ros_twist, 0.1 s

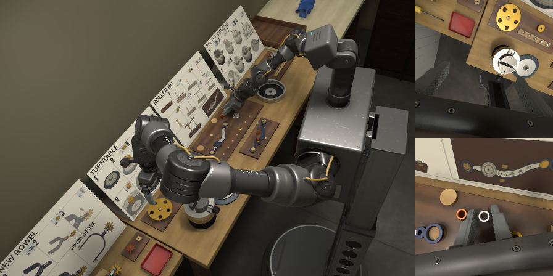R 598 -403 878, 62 16 -77, 26 -97 0, 26. L 549 315 1230, 0 0 -100, 0 -100 0, 110. Base. Camera 34 868 2261, 32 -58 -75, -93 -36 -12

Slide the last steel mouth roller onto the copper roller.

right_twist: {linear: {x: 0.000, y: 0.002, z: -0.003}, angular: {x: 0.00, y: 0.00, z: 0.00}}
right_gripper: {position: 0.000}
left_twist: {linear: {x: 0.000, y: 0.000, z: 0.000}, angular: {x: 0.00, y: 0.00, z: 0.00}}
left_gripper: {position: 0.110}
cmd_vel: {linear: {x: 0.000, y: 0.000}, angular: {z: 0.00}}
